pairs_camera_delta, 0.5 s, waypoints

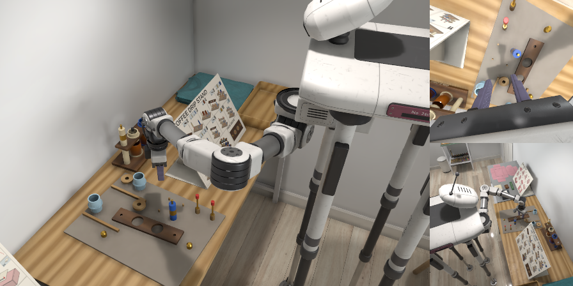R -184 99 1348, -2 77 64, 13 64 -76, 41. Base. Camera 1126, 1 -77 -64

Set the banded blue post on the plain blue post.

position x=+38 y=+78 z=-2 rotation rx=+0.2 ry=-8.0 rz=-7.1
